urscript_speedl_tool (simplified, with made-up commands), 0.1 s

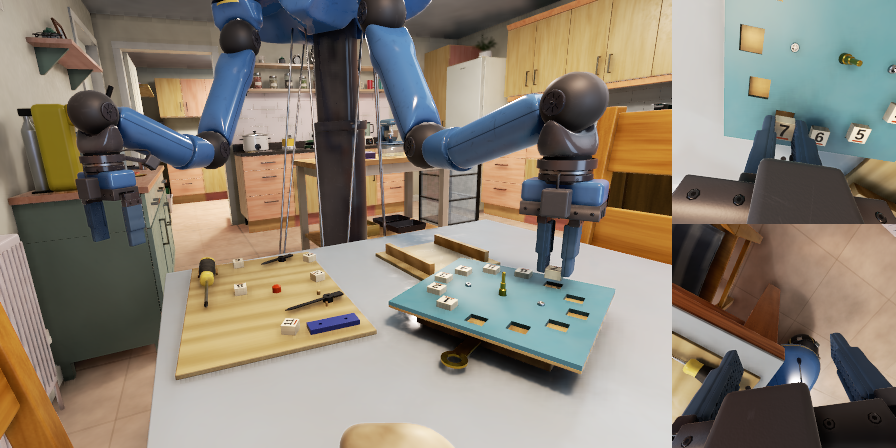R -420 164 651, 0 100 0, -91 0 42, 94. L 310 195 489, 0 100 -1, -72 0 69, 20. Base. Camera 267, -1 24 97, 100 5 0

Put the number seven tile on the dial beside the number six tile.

right: speedl(in_tool([0.000, 0.000, 0.000, 0.00, 0.00, 0.00]), a=5)
right: rq_move(0)
left: speedl(in_tool([0.000, -0.002, 0.044, 0.00, 0.00, 0.00]), a=5)
left: rq_move(255)
set_base([0.000, 0.000, 0.00])
